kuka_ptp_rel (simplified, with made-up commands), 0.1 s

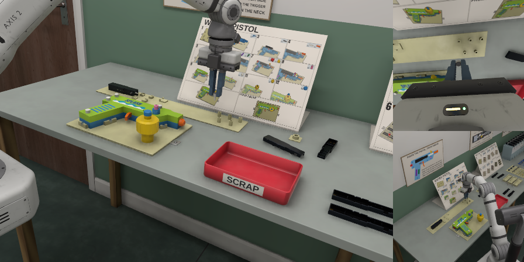R joints 22 40 75 0 66 -30, 647 -242 89, -1 0 -100, 13 -99 0, 12. Torso joints 384. Base. Camera -129 -692 397, 75 49 -44, 57 -82 8

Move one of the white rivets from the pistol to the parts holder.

PTP_REL {A1 0.49, A2 3.32, A3 -5.24, A4 0.01, A5 1.90, A6 -0.50}
GRIP(0.0)
